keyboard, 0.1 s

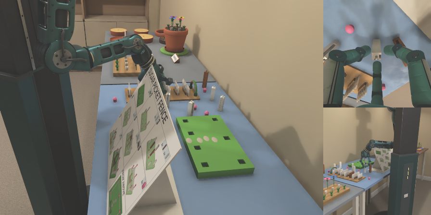R -20 485 858, 0 100 0, -96 0 -29, 29, tips 0 -22 153, 20 12 153, -20 12 152. Base. Camera 559, 3 51 86, 100 -5 0

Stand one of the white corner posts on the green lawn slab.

> f3 x12 thumb 0 -4 -1 index 2 1 -2 middle -3 2 -2
